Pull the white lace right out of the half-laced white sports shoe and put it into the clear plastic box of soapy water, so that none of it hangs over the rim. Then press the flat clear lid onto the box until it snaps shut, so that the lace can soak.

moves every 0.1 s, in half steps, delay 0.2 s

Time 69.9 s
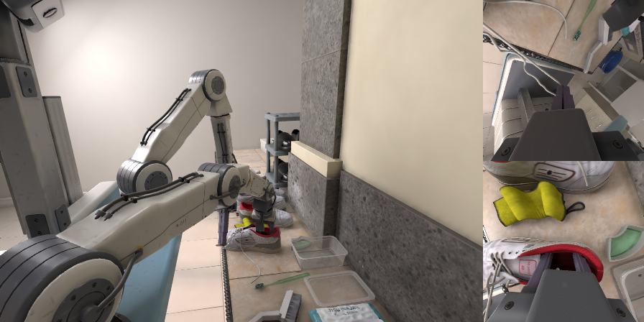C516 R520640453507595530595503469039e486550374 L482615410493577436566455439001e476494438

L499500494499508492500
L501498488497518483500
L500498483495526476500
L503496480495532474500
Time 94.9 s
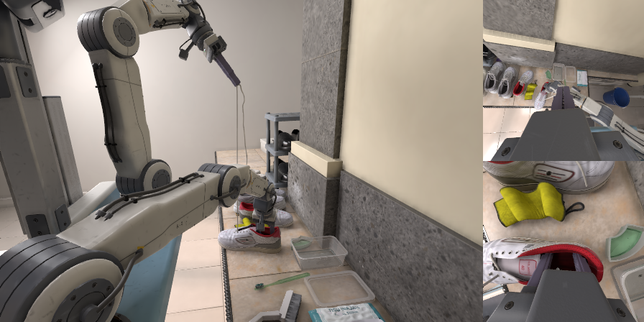C516 R520640453506595530595504468039e486550374 L499492439558581490521473406001e434469384

L510438507510496487500
L510438507510496487500
L510438507510496487500
L508438506511496486500
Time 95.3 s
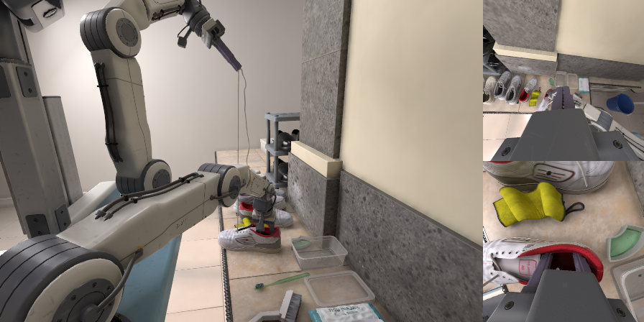C516 R520640453507595530595503468039e486550374 L500482441564577495521477405001e435469385

L508440506511496486500
L507440508510496487500
L507444508508496489500
L505460506506498492500
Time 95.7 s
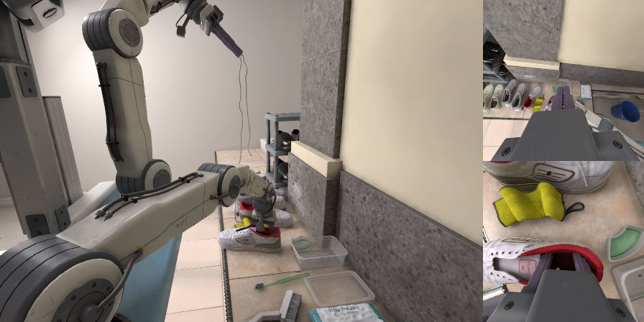C516 R520640453507595530595503468039e486550374 L502472442569572501522481404001e435469386

hold
hold
hold
hold
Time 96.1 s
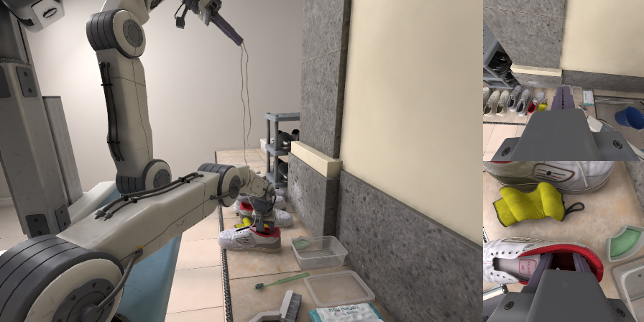C516 R520640453507595530595503468039e486550374 L502464443573569505523483404001e436469388

hold
hold
hold
hold
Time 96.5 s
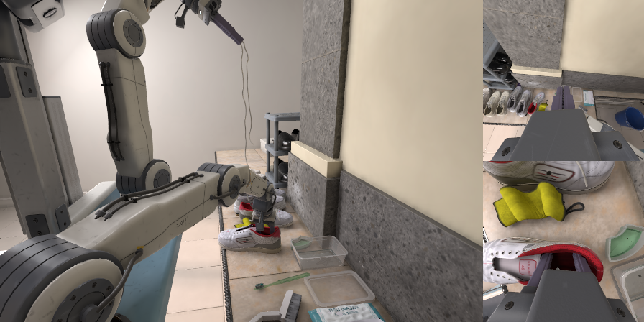C516 R520640453507595530595503468039e486550374 L503464443573568505522483404001e436469388

hold
hold
hold
hold
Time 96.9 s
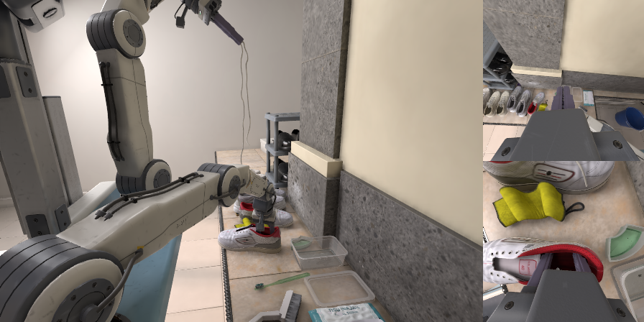C516 R520640453507595530595503468039e486550374 L503464443573568505522483404001e436469388

hold
hold
hold
hold
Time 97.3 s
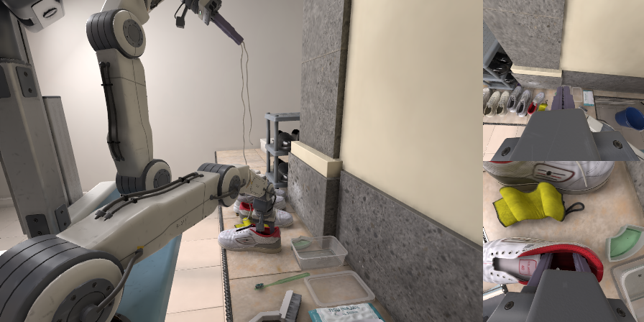C516 R520640453507595530595503468039e486550374 L503464443573568505522483404001e436469388

hold
hold
hold
hold
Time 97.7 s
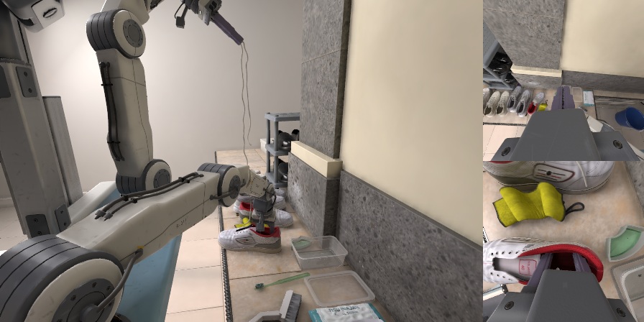C516 R520640453507595530595503468039e486550374 L503464443573568505522483404001e436469388

hold
hold
hold
hold
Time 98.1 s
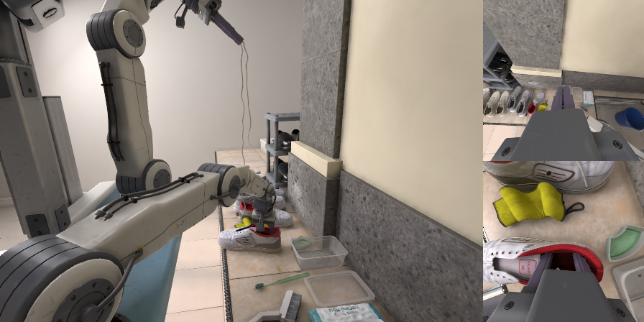C516 R520640453507595530595503468039e486550374 L503464443573568505522483404001e436469388

hold
hold
hold
hold
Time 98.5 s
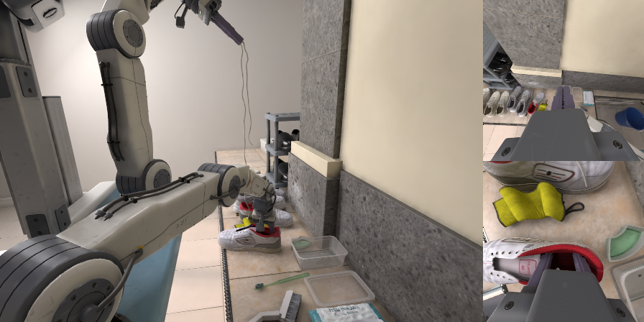C516 R520640453507595530595503468039e486550374 L503464443573568505522483404001e436469388

hold
hold
R495508506504494501500
R493506512506488499500
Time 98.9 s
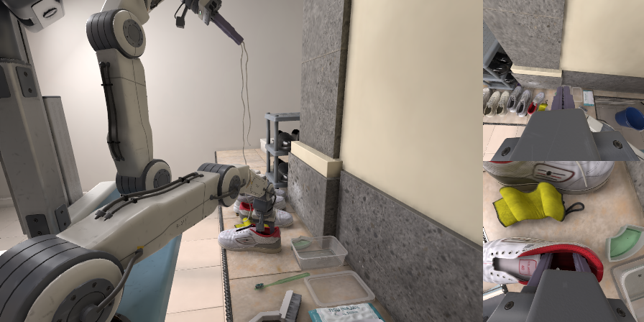C516 R520640453507595530595503468039e486550374 L503464443573568505522483404001e436469388

R490504520508480499500
R488504523510476497500
R488506526511476496500
R491506526511478496500
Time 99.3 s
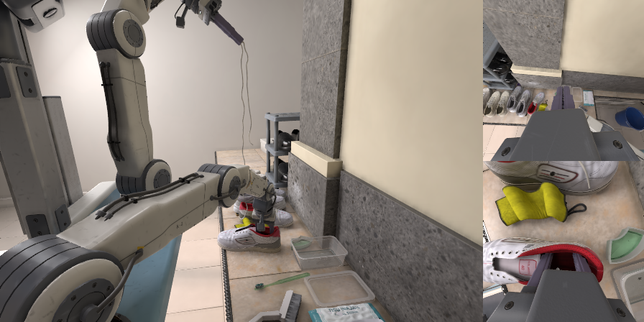C516 R520640454506595531596503473039e486550374 L503464443573568505522483404001e436469388

hold
R496508512506492495500
hold
hold
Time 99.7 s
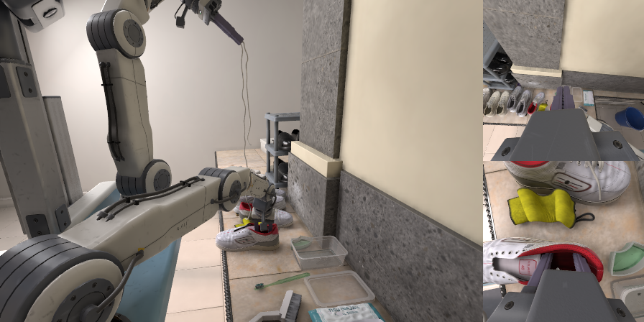C516 R518639457502594535599503485039e486553374 L503464443573568505522483404001e436469388

hold
hold
hold
hold
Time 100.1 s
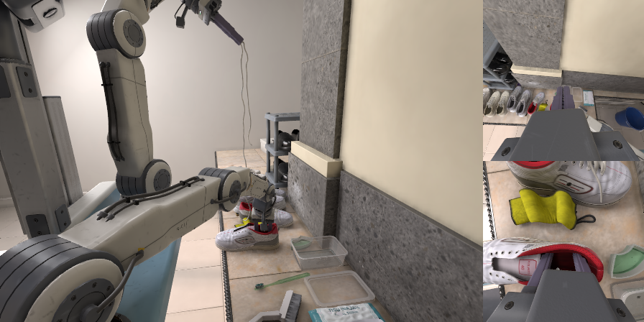C516 R518639458502593536599503486039e486553374 L503464443573568505522483404001e436469388

hold
hold
hold
hold
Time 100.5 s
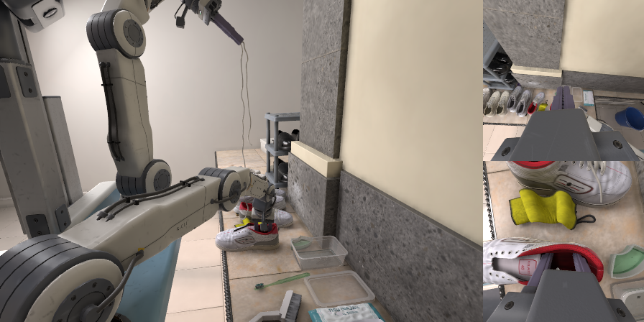C516 R518639458502593536599503486039e486553374 L503464443573568505522483404001e436469388

hold
hold
hold
hold
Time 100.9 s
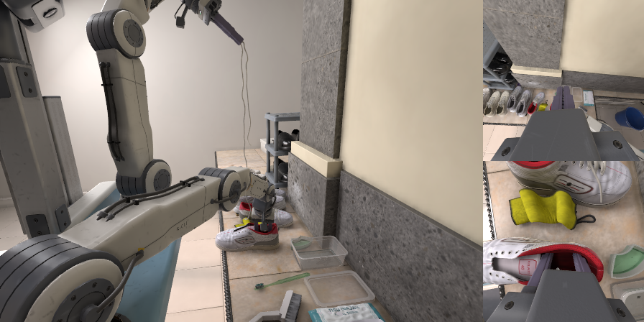C516 R518639458502593536599503486039e486552374 L503464443573568505522483404001e436469388

hold
hold
hold
hold
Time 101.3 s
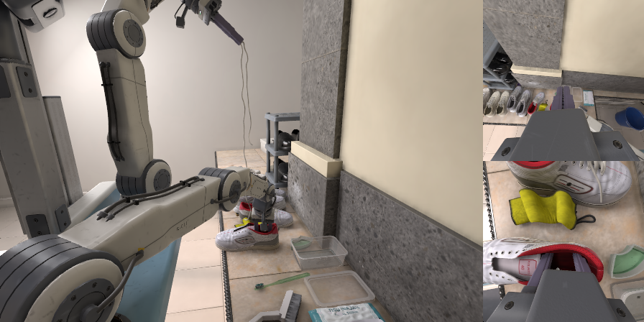C516 R518639458503593536599503486039e486552374 L503464443573568505522483404001e436469388

hold
hold
hold
hold
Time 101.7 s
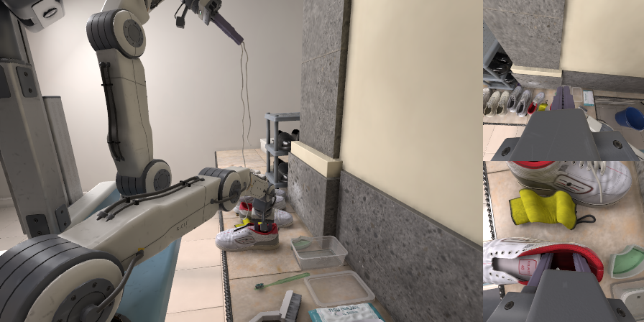C516 R518639458503593536599503486039e486552374 L503464443573568505522483404001e436469388

hold
hold
hold
hold
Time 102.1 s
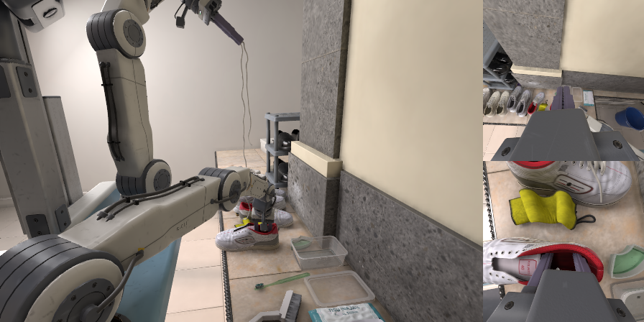C516 R518639458503593536599503486039e486552374 L503464443573568505522483404001e436469388

hold
hold
hold
R499508504502500497490
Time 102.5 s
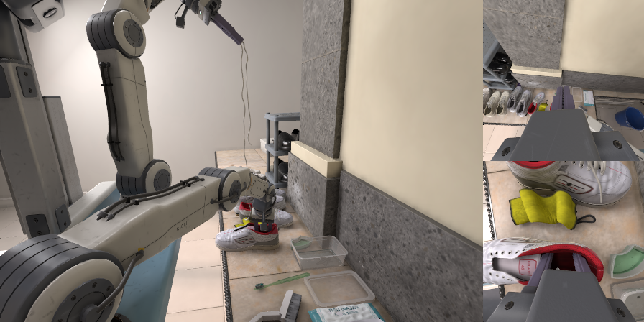C516 R518639458503593536599503486039e486552374 L503464443573568505522483404001e436469388

R499508504502500497490
R499508504504500498488
hold
hold
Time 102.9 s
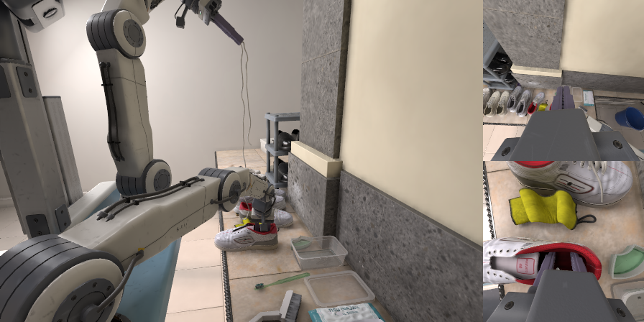C516 R518640458503593536599502486029e486553374 L503464443573568505522483404001e436469388

hold
R499502502500500500500
R498490499
R499478494
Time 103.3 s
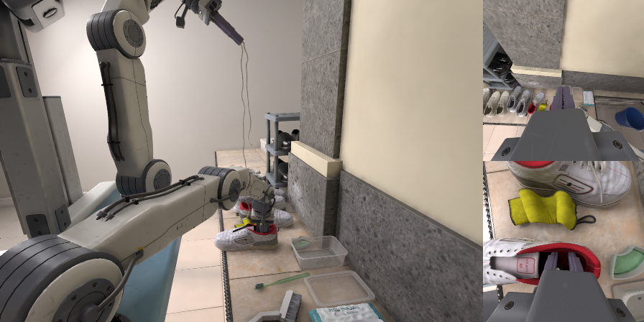C516 R518640458504593537599502486020e486552374 L503464443573568505522483404001e436469388

R499464492
R498456489
R498450486
R497444483
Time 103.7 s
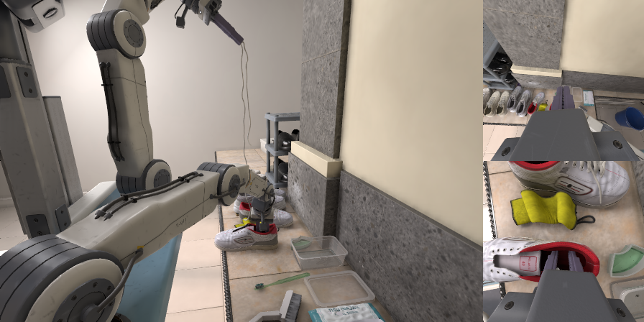C516 R518638457504593537599502486020e486548374 L503464443573568505522483404001e436469388

R497436478
R496430472
R497430470
R499438472
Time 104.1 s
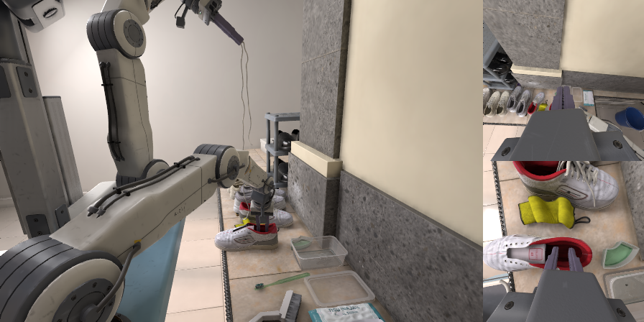C516 R517629455504593537599502486020e486537373 L503464443573568505522483404001e436469388

R499458482
R498476489
hold
hold
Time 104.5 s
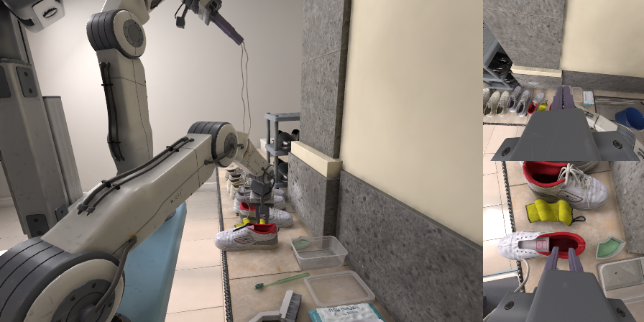C516 R517620451504593537599502486020e485525370 L503464443573568505522483404001e436469388

R500500500
hold
hold
R514494478498498496497 L503500500
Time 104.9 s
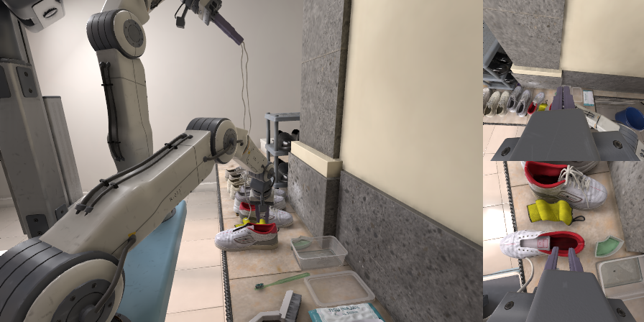C516 R517618450504593537599502486020e485524369 L503464443573568505522483404001e436469388

R531486455496496492493 L507500498498500499500
R550478425494492488500 L514502495500502497500
R565472406492490484497 L520502493498502496500
R573472392489488484500 L529504491498504496500
R576476387486488482500 L537504490497504498500
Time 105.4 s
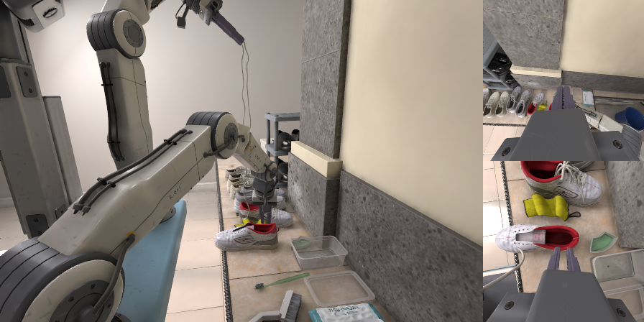C516 R521616444506593536599498488013e486519367 L504464443573568505522483404001e436469388

R580486385485490484500 L548506488495506496500
R583494385484490485500 L555508486496506495500
R584504386482492487500 L565510483496508492500
R586514387481492489497 L573510482496508492500
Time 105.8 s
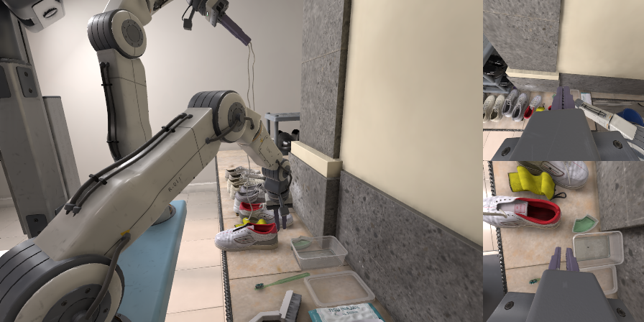C516 R533612427513594530599488495010e490510358 L509465441575567502520481404001e436469389

R588520388480494490500 L583512479496508492500
R588522388479494492500 L589512477494510491500
R588524388478494493500 L598512475494510491500
R586522390479492495495 L603514475496510489500
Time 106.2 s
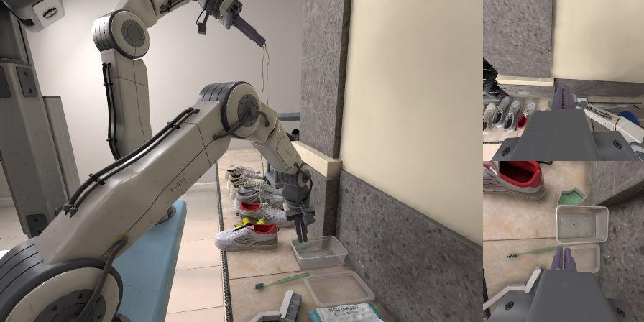C516 R547614409518596522598481501004e497508352 L520467438577564497514478403001e437469391

R584524393479492495500 L605512473496510489500
R579522397481494496500 L599512474497510490500
R567518413484494498500 L592512476497508490500
R554514430487496500500 L585512479500508490500
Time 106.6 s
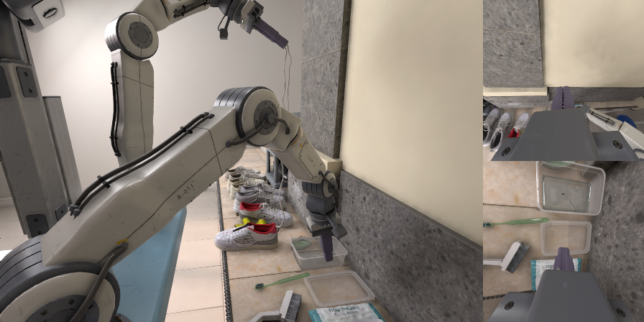C516 R561618391521597511597479507000e504510346 L537469434580559491508475404001e441469396

R532508457 L577510480499506492500
R517504477 L567508483499506492500
L559506484
R501500498498500499500 L551506488499504494500
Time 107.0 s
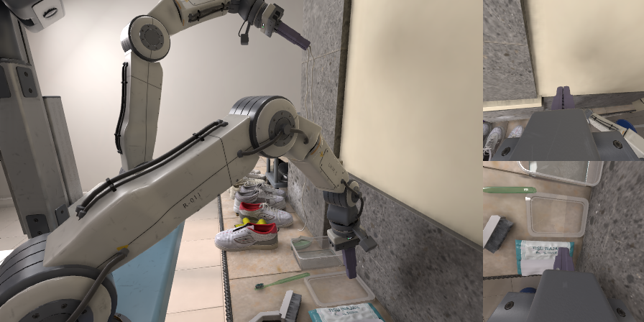C516 R571620379521598505597479512000e510514342 L551471431582556487502474403001e447470399

R500500500 L542506491499504494500
L533504492
L522502494
L515502496
